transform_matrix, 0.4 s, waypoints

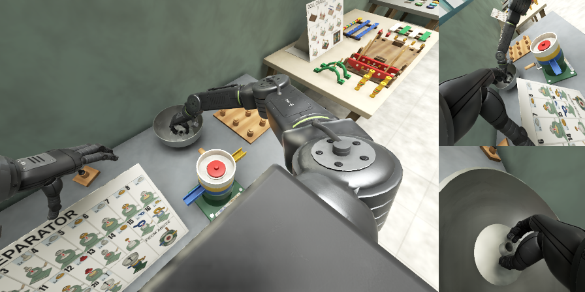R 601 -264 787, 0 0 -100, 75 66 0, 35, tips 12 15 105, 20 63 106, 5 63 105, -8 34 55, -18 33 50. L 379 50 1082, 0 0 -100, -34 94 0, 81, tips 13 28 92, 18 -106 93, 3 -107 94, -10 -107 91, -25 -101 74. Base. Head -42 55. Camera 108 -49 1410, 42 -38 -82, -67 -74 0
right matrix: -0.659 0.752 0.001 0.601 0.752 0.659 0.005 -0.264 0.003 0.004 -1.000 0.787; gripper: 0.035; thumb: 0.012 0.015 0.105; index: 0.020 0.063 0.106; middle: 0.005 0.063 0.105; ring: -0.008 0.034 0.055; little: -0.018 0.033 0.050
left matrix: -0.941 -0.338 -0.001 0.379 -0.338 0.941 0.000 0.050 0.001 0.001 -1.000 1.082; gripper: 0.081; thumb: 0.013 0.028 0.092; index: 0.018 -0.106 0.093; middle: 0.003 -0.107 0.094; ring: -0.010 -0.107 0.091; little: -0.025 -0.101 0.074
base: 0.000 0.000 0.000
head: -0.736 0.961

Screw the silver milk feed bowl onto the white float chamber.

right matrix: -0.658 0.753 0.005 0.601 0.753 0.658 0.003 -0.264 -0.001 0.006 -1.000 0.783; gripper: 0.036
left matrix: -0.941 -0.338 0.000 0.379 -0.338 0.941 0.001 0.050 0.000 0.001 -1.000 1.082; thumb: 0.013 0.026 0.094; index: 0.019 -0.104 0.095; middle: 0.004 -0.106 0.095; ring: -0.010 -0.105 0.092; little: -0.024 -0.102 0.073
